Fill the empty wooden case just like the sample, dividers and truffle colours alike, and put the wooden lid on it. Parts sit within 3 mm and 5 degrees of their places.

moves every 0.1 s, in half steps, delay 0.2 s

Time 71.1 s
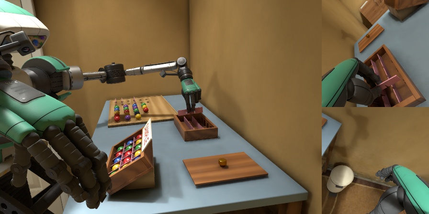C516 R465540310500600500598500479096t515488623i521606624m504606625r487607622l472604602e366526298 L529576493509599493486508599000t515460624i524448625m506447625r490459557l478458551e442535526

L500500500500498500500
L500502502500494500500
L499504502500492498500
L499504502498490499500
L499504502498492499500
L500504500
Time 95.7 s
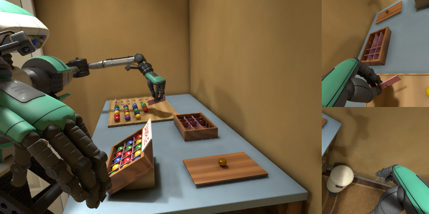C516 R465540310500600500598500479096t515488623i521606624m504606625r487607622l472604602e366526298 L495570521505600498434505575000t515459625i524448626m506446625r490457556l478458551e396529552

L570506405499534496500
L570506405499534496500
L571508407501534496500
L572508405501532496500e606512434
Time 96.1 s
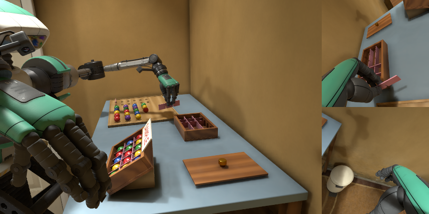C516 R465540310500600500598500479096t515488623i521606624m504606625r487607622l472604602e366526298 L510571502507600496454506589000t515459625i524448626m506446625r490457556l478458551e417533546

L571508407501532496500e600506425
L566510413501532498500e591502417
L559512420501528498500
L545512438500520498500
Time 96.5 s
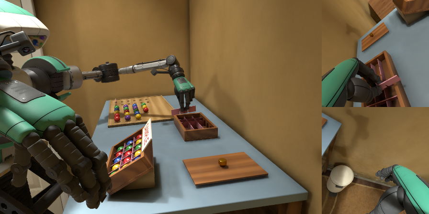C516 R465540310500600500598500479096t515488623i521606624m504606625r487607622l472604602e366527298 L524573484507600495476506597000t515459625i524448626m506446625r490457556l478458551e438535531

L530510460500512498500
L514506482
L505502495
hold
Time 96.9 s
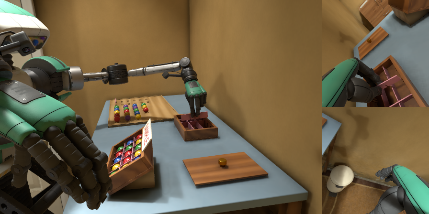C516 R465540310500600500598500479096t515488623i521606624m504606625r487607622l472604602e366527298 L531576474507600495487506599000t515459625i524448626m506446625r490457556l478458551e447535519

hold
Lt502488496i498507497r499501500
Li498506498
hold
Lr500501500
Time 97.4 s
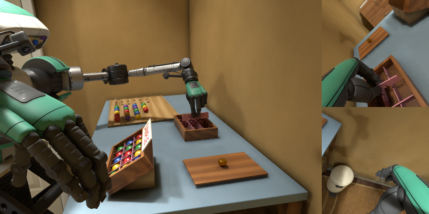C516 R465540310500600500598500479096t515488623i521606624m504606625r487607622l472604602e366527298 L531576474507600495487506599000t515459625i524448626m506446625r490457556l478458551e447536519

Lm500505497
Lr500501501
hold
hold
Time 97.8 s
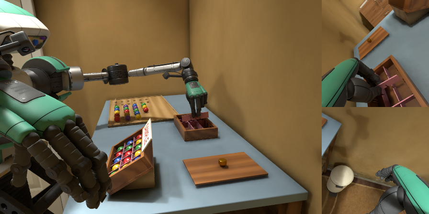C516 R465540310500600500598500479096t515488623i521606624m504606625r487607622l472604602e366527298 L531576474508600495486506599000t515459625i523447626m506446625r490459556l478458551e447536520

hold
L500500500500498500500
L500500500500496500500
L500502500500492502500
L498502500499492502500
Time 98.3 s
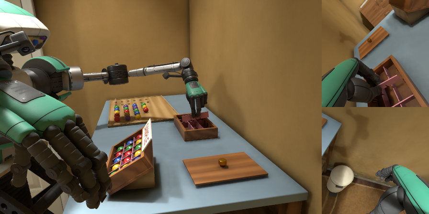C516 R465540310500600500598500479096t515488623i521606624m504606625r487607622l472604602e366527298 L531576474508600495485506599000t515459625i523447626m506446625r490459557l478458551e447536520

L498504500499494502500
L500506500
L500508500
L500508500
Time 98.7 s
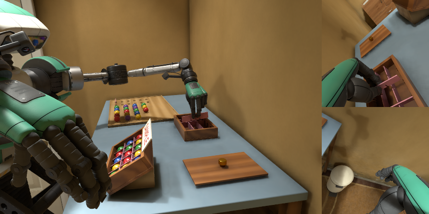C516 R465540310500600500598500479096t515488623i521606624m504606625r487607622l472604602e366527298 L531577474506600494481507598000t515459625i523447626m506446625r490459557l478458551e446536521

L498508500
L496508501
L496506501
L496502499
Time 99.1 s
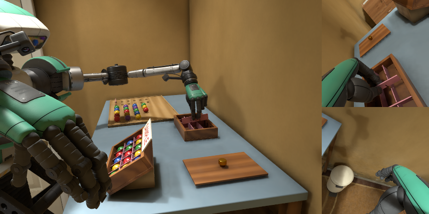C516 R465540310500600500598500479096t515488623i521606624m504606625r487607622l472604602e366527298 L531579474506600494481507598000t515459625i523447626m506446625r490459557l478458551e446537521

L496502499
L498502500
L500504500
L500506500500500502500
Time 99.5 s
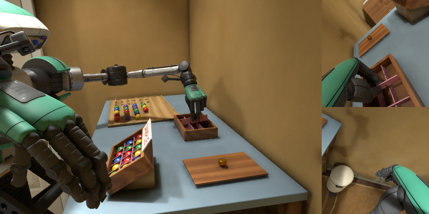C516 R465540310500600500598500479096t515488623i521606624m504606625r487607622l472604602e366527298 L531579474506600494481507598000t515459625i523447626m506446625r490459557l478458551e446537522

L502510500499500504500
L502512501498500509500
L502510500498500509500
L502510500500500508500
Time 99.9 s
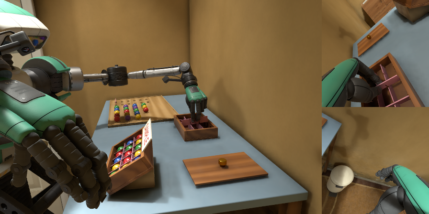C516 R465540310500600500598500479096t515488623i521606624m504606625r487607622l472604602e366527298 L531581474503600494481507598000t515459625i523447626m506446625r490459557l478458551e447538520

L502510500501500506500
L502512500
L500510502
L500510502
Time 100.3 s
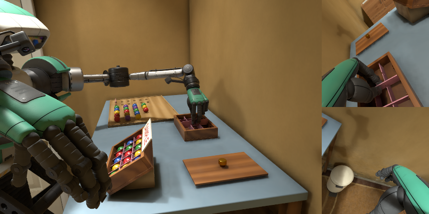C516 R465540310500600500598500479096t515488623i521606624m504606625r487607622l472604602e366527298 L531583474499600494480506598000t515459625i523447626m506446625r490459557l478458551e449538517

L500510500
L500510500
L498510500
L500510500
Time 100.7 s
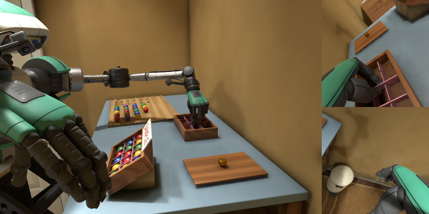C516 R465540310500600500598500479096t515488623i521606624m504606625r487607622l472604602e366527298 L531586474499600494480506598000t515459625i523447626m506446625r490459557l478458551e449539517

L500508500
L500504500
hold
hold
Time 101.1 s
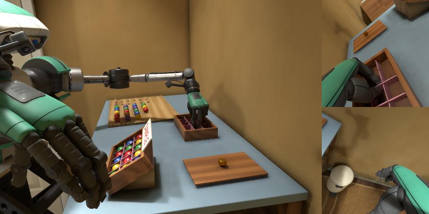C516 R465540310500600500598500479096t515488623i521606624m504606625r487607622l472604602e366527298 L531587474499600494480506598000t515459625i523447626m506446625r490459557l478458551e449540517

Lt501493498i499504499m500503499r500501500
L500498500t500499500i500501500m500501500r500501500
L500494500t500501500i500499500m500499500r500499500
L500490500t500501500i500497500m500498500r500499500
L498478500498498500500t500502499i500495500m500498499
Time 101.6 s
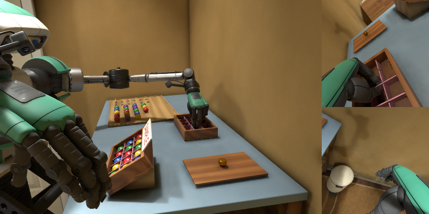C516 R465540310500600500598500479096t515488623i521606624m504606625r487607622l472604602e366527298 L531587474499600494480506598000t515461625i524447627m506445626r490460557l478458551e449540516

L497464503t500502500i500497500m500497500
L483450516500490500500t500507500i500493500m500493500r500500502l500501502e484476535
L469446536502482501500t500507500i500493499m500493500l501502503
L447460564500474502500i500495499m500496500r500501506l501502506
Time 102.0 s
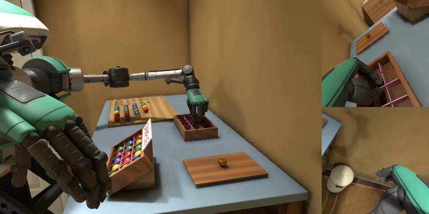C516 R465540310500600500598500479096t515488623i521606624m504606625r487607622l472604602e366527298 L530581475499600493478506597007t515464625i523442626m506441625r490459557l478458551e447537519

L433478582500472502500r500501504l500501504
L423492590500470502500l500500503
L423492590500468502500r500500502l500500502
L423492590500468502500r500500502
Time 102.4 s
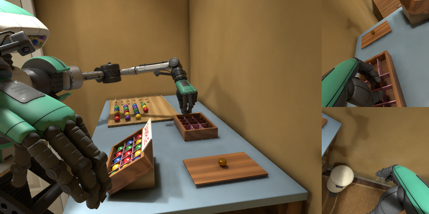C516 R465540310500600500598500480096t515488623i521606624m504606625r487607622l472604602e366527298 L518575490500600494459505591017t515469625i523437625m506437625r490460562l478460557e431535537

L425492590500468502500r500500502l500500502
L423494590500468502500r500500502
L423494590500468502500r500500502
L423494590500468502500l501501501
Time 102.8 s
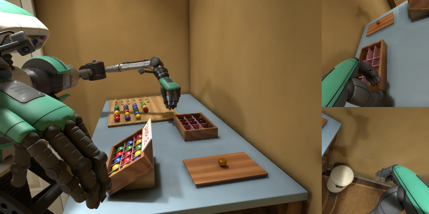C516 R465540310500600500598500479096t515488623i521606624m504606625r487607622l472604602e366527298 L502574508500600495439504579017t515469625i523437625m506437625r490460565l478460559e408531549

L425494590500468502500e393484515
L425496590500468502500e401492507
L425498590500470502500
L425500590500470502500
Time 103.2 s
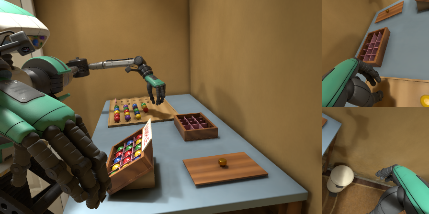C516 R465540310500600500598500479096t515488623i521606624m504606625r487607622l472604602e366527298 L486573526501600496423504563017t515469625i523437625m506437625r490460566l479461560e386528553

L425502590503468503500
L425502590503468503500
L425502590500468502500
L425504590500468502500
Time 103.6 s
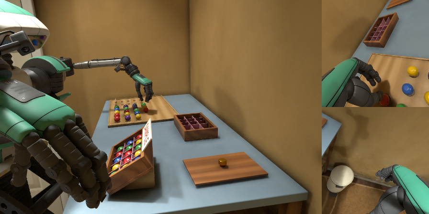C516 R465540310500600500598500479096t515488623i521606624m504606625r487607622l472604602e366526298 L471573544501600497411502545017t515469625i523437625m506437625r490460566l479461560e367525550

L423506590502468501500
L423508592502468501500
L425508592500468502500
L425508590500468502500
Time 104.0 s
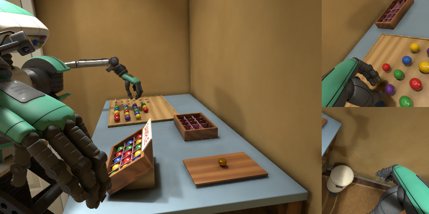C516 R465540310500600500598500479096t515488623i521606624m504606625r487607622l472604602e366526298 L455574563501600498403502523017t515469625i523437625m506437625r490460566l479461560e352524544

L425508590502468501500
L425510590502468501500
L426510589502470501500
L429514582500470502500
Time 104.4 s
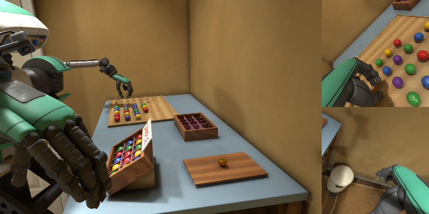C516 R465540310500600500598500479096t515488623i521606624m504606625r487607622l472604602e366526298 L439576581501600499400501501017t515469625i523437625m506437625r490460566l479461560e344524540

L437516574500474502500
L452516557502480501500
L468512538502488501500
L482506521
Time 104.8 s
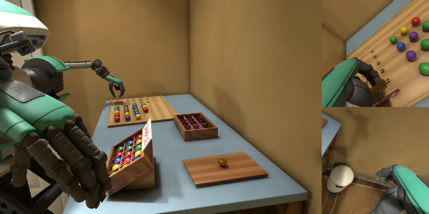C516 R465540310500600500598500479096t515488623i521606624m504606625r487607622l472604602e366526298 L426579596500600499401500483017t515469625i523437625m506437625r490460566l479461560e341525538

L494502508
hold
hold
L500516498
L500530498500502500500
